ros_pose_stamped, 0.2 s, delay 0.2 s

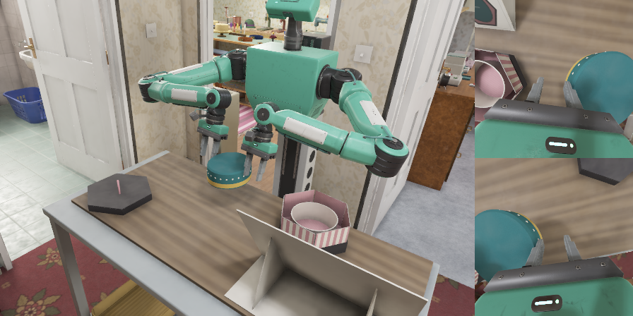R 497 -72 174, 25 -2 -97, -8 -100 0, 42. L 515 137 176, 26 -2 -97, -9 -100 -1, 42. Base. Camera 1329 638 753, -72 -50 -48, -59 81 4
right_pose: {position: {x: 0.4967, y: -0.0721, z: 0.1736}, orientation: {x: 0.991, y: -0.042, z: 0.128, w: 0.004}}
right_gripper: {position: 0.0416}
left_pose: {position: {x: 0.5150, y: 0.1368, z: 0.1764}, orientation: {x: 0.990, y: -0.047, z: 0.131, w: 0.003}}
left_gripper: {position: 0.0419}
base: {forward: 0.0000, left: 0.0000, turn_left: 0.000}

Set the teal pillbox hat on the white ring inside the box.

right_pose: {position: {x: 0.4977, y: 0.0320, z: 0.1808}, orientation: {x: 0.991, y: -0.042, z: 0.130, w: 0.002}}
right_gripper: {position: 0.0419}
left_pose: {position: {x: 0.5145, y: 0.2405, z: 0.1849}, orientation: {x: 0.990, y: -0.048, z: 0.131, w: 0.003}}
left_gripper: {position: 0.0422}
base: {forward: 0.0000, left: -0.0001, turn_left: 0.000}
